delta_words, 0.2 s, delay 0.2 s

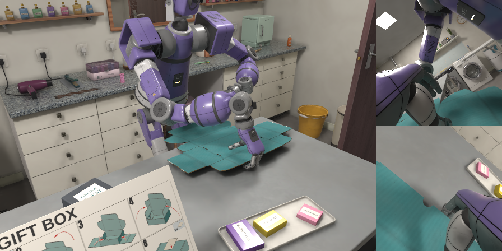R 198 603 934, -22 94 26, 61 34 -72, 71, tips -4 -27 113, 21 60 125, 4 59 125, -13 60 122. L 91 563 1286, -50 78 -38, 62 63 47, 52, tips 15 -13 125, 21 -80 125, 4 -80 125, -12 -81 122. Base. Camera 1467, -1 44 90, 100 3 0

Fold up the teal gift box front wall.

R down 1 tipaway 0 close 1t500499499i500500500m500500500r500500500 L right 36 up 4 near 87 tipaway 3 tipright 4t500500500i500500500m500500500r500500500 B500500500
